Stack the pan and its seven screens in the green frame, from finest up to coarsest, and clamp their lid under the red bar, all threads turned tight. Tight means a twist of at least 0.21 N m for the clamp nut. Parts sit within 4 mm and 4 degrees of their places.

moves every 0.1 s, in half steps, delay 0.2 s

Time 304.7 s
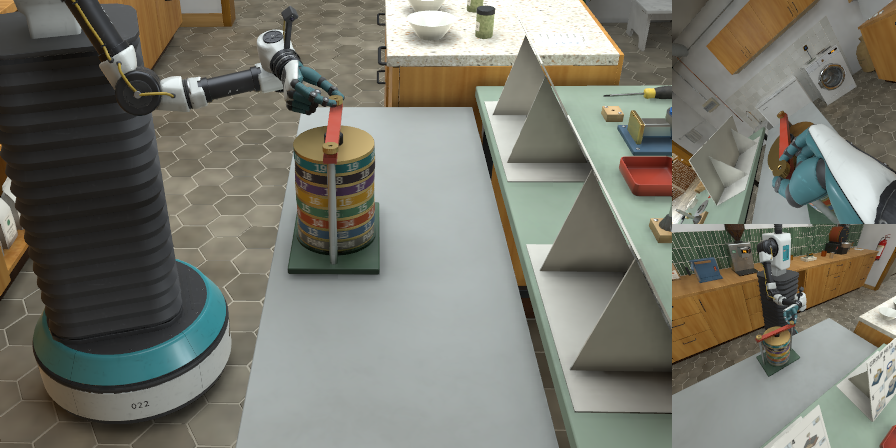C532 R495650609585527455453500412010t514531624i515566626m507545563r490543556l478541551e390657645

hold
R492496503
hold
R492496505498500500500t503521493i503479493
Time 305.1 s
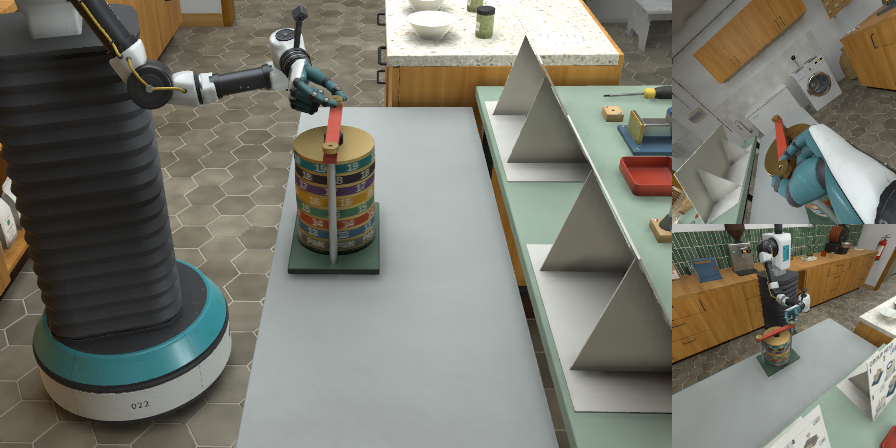C532 R495650608581527447445500416009t515531624i515565625m507545562r490543556l478541551e395655648

R492496505496498502500t500501500i500499500
R492496503496490502500t500498500i500502500
R492496499498474502500t500497500i500504500
R492496497500462500500t500489499i500510499m500499503r500499502l500499502
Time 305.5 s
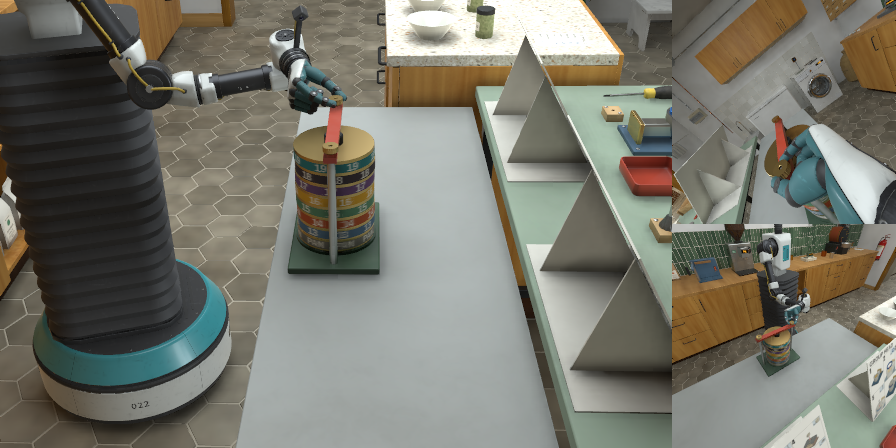C532 R495650609580527447445498416012t515529624i515566626m507545562r490543556l478541551e394655648

R493496495500456498500t500488500i500511500m500499507r500497503l500499504
R495494494502456498500t500492500i500505500m500499508r500499505l500499503
R497496494502458500500t500498500m500500506r500499503l501499505
R497494494502458500500t500501500i500498500m499500505r500500502
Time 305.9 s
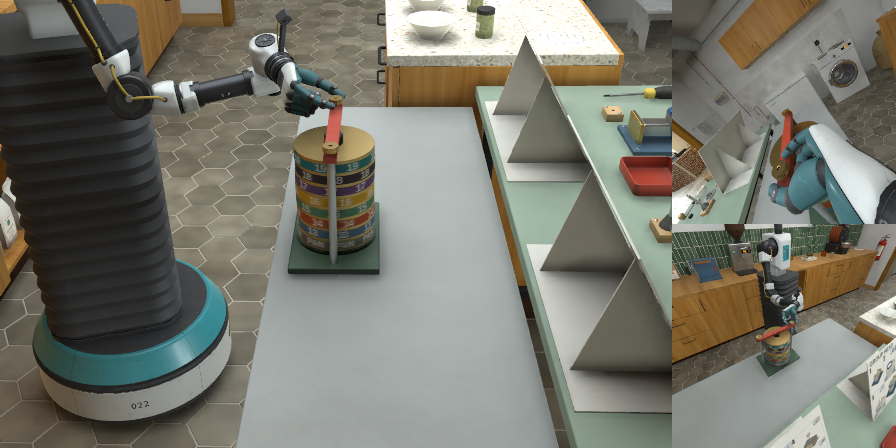C532 R494650608591527468467498406027t515518624i515577625m507544567r490541558l478540554e385658641

R497496494500458500500r500500502l501499504
R495496494500456500500t500505500i500497500m500500502r500499505
R496496496502456500500t501517497i502484497m500500499r500500502l501500500
R498496496502464500500t500506499i500494499m500500501r500500503l500500501
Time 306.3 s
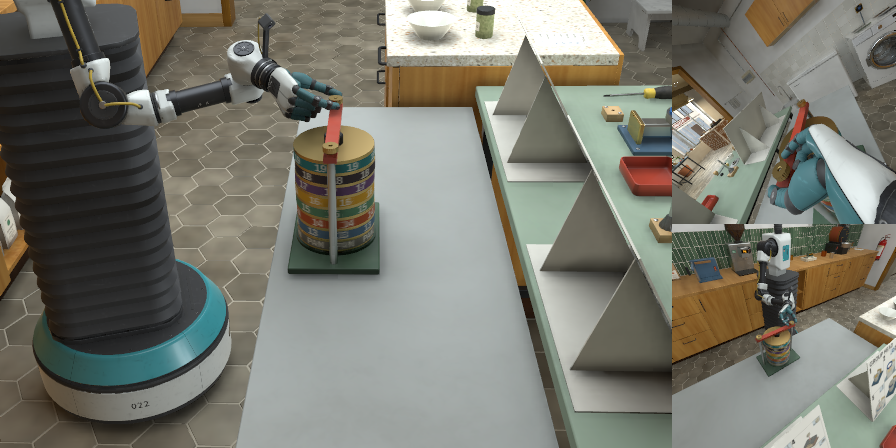C532 R494650608596527495495499400027t515518624i515575625m506543573r490541562l479539558e375658626

R500496498502478500500t501518495i502482495m500500498r500500499l500500499
R500496502500490500500t500494502i499506502m500500501r500500502l500500501
Ri499508502r500500501
R498496502t500492502i499509502
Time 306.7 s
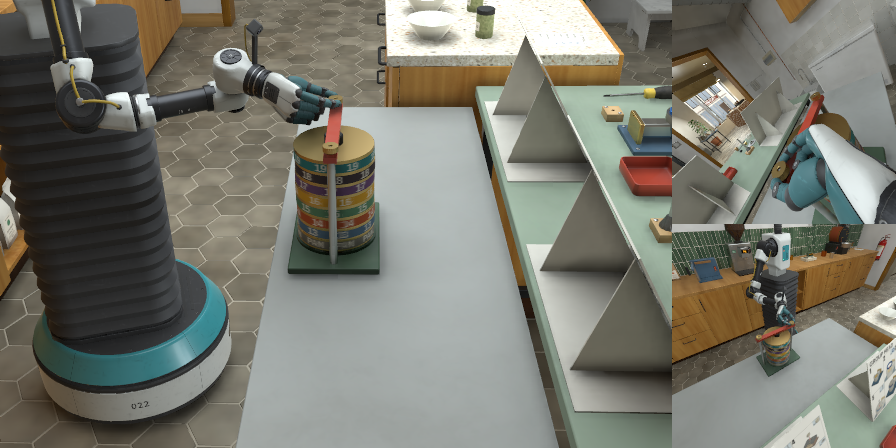C532 R494650608595527515516500401012t515527623i516565624m506543573r490540565l479539559e368652612

Rt499497500i499503500
Rt500500499i500499500
hold
R500498502t500501500
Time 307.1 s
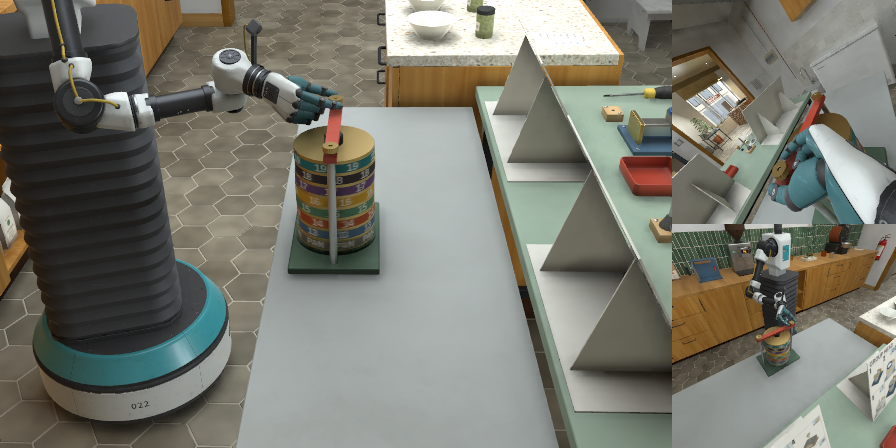C532 R494650608595527516517500401022t515521624i515573626m506543574r490540566l479539560e368651611

R500498502500500498500t500506500i500493499
Rt500511501i501487500
Rt500511500i501487500
Rt500503500i500499500
R500498502t501514495i502486494m500500499r500500499l500500499
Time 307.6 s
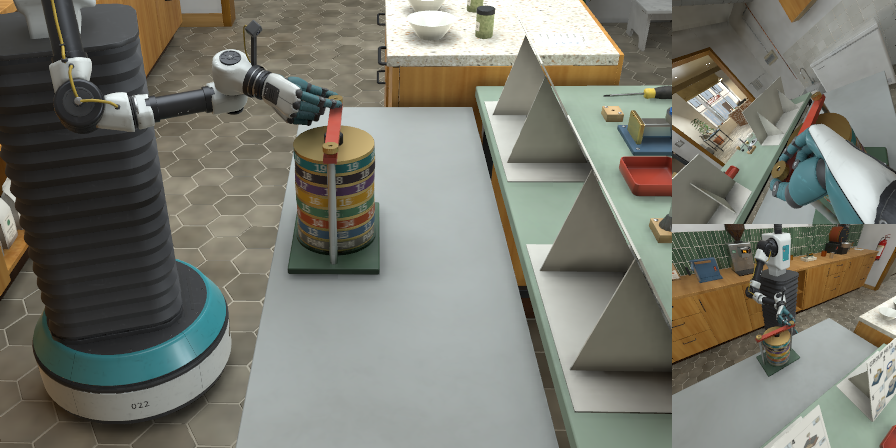C532 R494650608595526516517500401013t515527625i516566626m506543574r490540566l479539560e368651611

Rt503529488i505472487m500500497r500500497l501500497
Rt505538481i507463480
R498498504500510500500m500500497r500500497l501500497
R497496506500522500500t505540481i508462480m500500497r500500497l501500497
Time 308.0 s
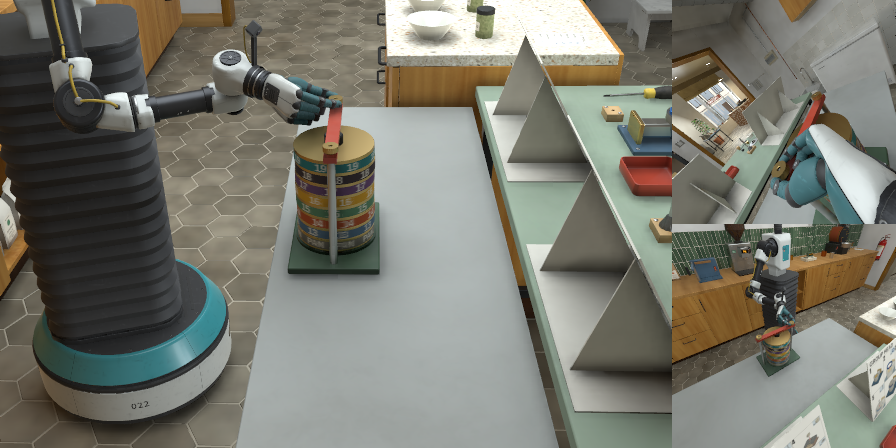C532 R494650608595526516517500401011t515528624i515564625m506544572r490540564l479539558e368651611

R497496508500530500500m500500497
R499496506500530500500m500500497r500500497l500500498
R499498506500530500500i508461479m500500497l500500498
R499498506500532500500t506538482m500500497r500501497l500500498
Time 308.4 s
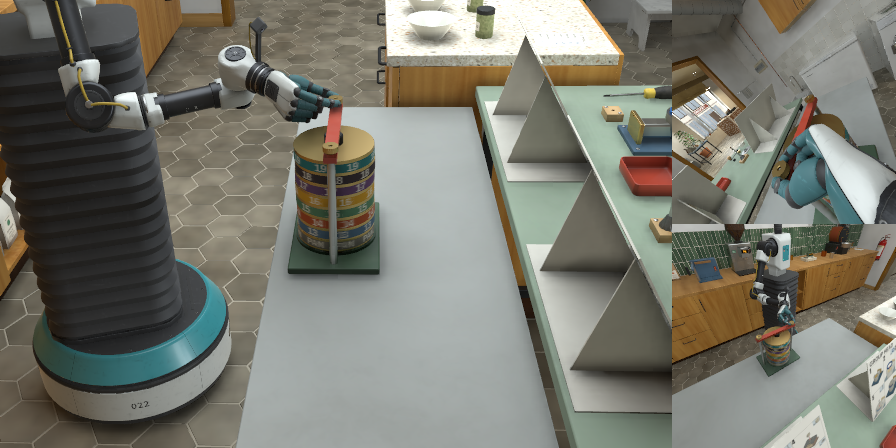C532 R494650608596526503503500400010t514530624i515565625m506544568r490540561l480539555e371655618

R498498504498532500500
R498498504498532500500m500500497l500501499
R493496507500532500500m500501498r499501499l500501499
R493496507500532500500
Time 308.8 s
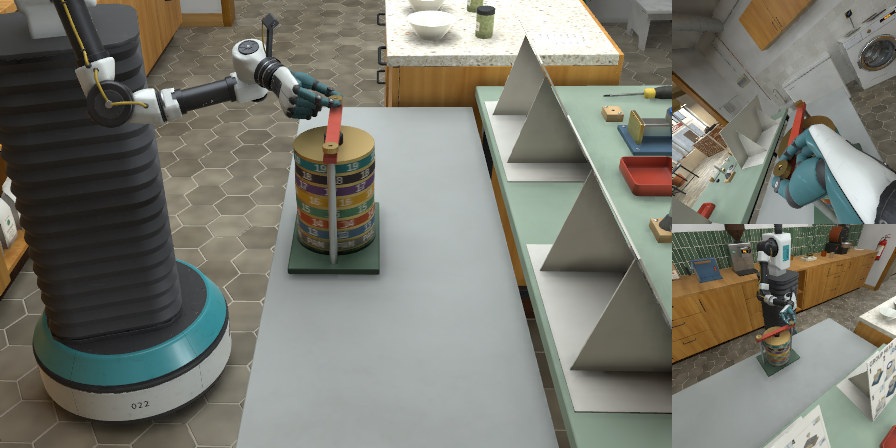C532 R495650608595526484484500401009t515530623i516564625m506544565r491541558l479539553e377658630

R493496507500532500500
R491496507500532500500m500501499r500501499l500501499
R489496509500532500500
R487496511500530500500
